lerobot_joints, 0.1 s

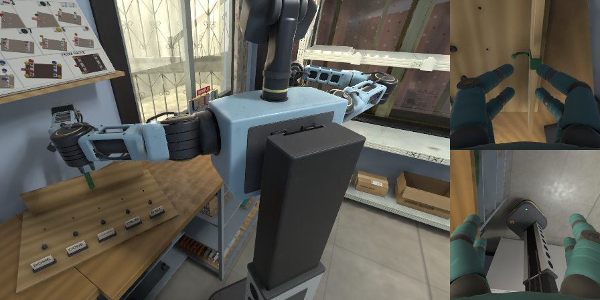R joints 122 84 -110 132 -80 96 1, 346 -298 272, 0 0 -100, -68 -73 0, 112, tips 19 -66 131, 19 66 131, -19 66 131, -19 -66 131. L joints 72 66 -72 57 -97 87 3, 498 555 157, 0 -1 -100, 98 22 0, 28, tips 19 22 131, 19 -22 131, -19 -23 131, -19 23 131. Torso joints 824. Base. Camera -393 329 676, 78 -34 -52, -40 -92 0
{"right_j1.pos": 121.5, "right_j2.pos": 84.2, "right_j3.pos": -110.0, "right_j4.pos": 131.6, "right_j5.pos": -80.0, "right_j6.pos": 96.3, "right_j7.pos": 0.6, "right_grip.pos": 100, "right_thumb_x.pos": 18.6, "right_thumb_y.pos": -65.9, "right_thumb_z.pos": 131.1, "right_index_x.pos": 18.6, "right_index_y.pos": 65.8, "right_index_z.pos": 131.2, "right_middle_x.pos": -18.6, "right_middle_y.pos": 65.7, "right_middle_z.pos": 131.2, "right_ring_x.pos": -18.6, "right_ring_y.pos": -65.8, "right_ring_z.pos": 131.2, "left_j1.pos": 71.9, "left_j2.pos": 65.6, "left_j3.pos": -72.2, "left_j4.pos": 57.2, "left_j5.pos": -96.6, "left_j6.pos": 87.1, "left_j7.pos": 3.1, "left_grip.pos": 25, "left_thumb_x.pos": 18.8, "left_thumb_y.pos": 22.0, "left_thumb_z.pos": 130.6, "left_index_x.pos": 18.6, "left_index_y.pos": -22.3, "left_index_z.pos": 131.3, "left_middle_x.pos": -18.6, "left_middle_y.pos": -22.7, "left_middle_z.pos": 131.0, "left_ring_x.pos": -18.6, "left_ring_y.pos": 22.8, "left_ring_z.pos": 131.0, "t1.pos": 823.9, "forward.pos": 0.0, "left.pos": 0.0, "turn_left.pos": 0.0}

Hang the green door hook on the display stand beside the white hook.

{"right_j1.pos": 121.5, "right_j2.pos": 84.1, "right_j3.pos": -110.0, "right_j4.pos": 131.6, "right_j5.pos": -80.0, "right_j6.pos": 96.3, "right_j7.pos": 0.7, "right_grip.pos": 100, "right_thumb_x.pos": 18.6, "right_thumb_y.pos": -65.8, "right_thumb_z.pos": 131.2, "right_index_x.pos": 18.6, "right_index_y.pos": 65.7, "right_index_z.pos": 131.2, "right_middle_x.pos": -18.6, "right_middle_y.pos": 65.7, "right_middle_z.pos": 131.2, "right_ring_x.pos": -18.6, "right_ring_y.pos": -65.7, "right_ring_z.pos": 131.2, "left_j1.pos": 71.9, "left_j2.pos": 65.6, "left_j3.pos": -72.2, "left_j4.pos": 57.0, "left_j5.pos": -96.6, "left_j6.pos": 87.1, "left_j7.pos": 2.9, "left_grip.pos": 25, "left_thumb_x.pos": 18.8, "left_thumb_y.pos": 21.5, "left_thumb_z.pos": 130.7, "left_index_x.pos": 18.6, "left_index_y.pos": -22.3, "left_index_z.pos": 131.3, "left_middle_x.pos": -18.6, "left_middle_y.pos": -23.2, "left_middle_z.pos": 131.0, "left_ring_x.pos": -18.6, "left_ring_y.pos": 23.3, "left_ring_z.pos": 131.0, "t1.pos": 823.9, "forward.pos": -0.3, "left.pos": 0.3, "turn_left.pos": 0.0}
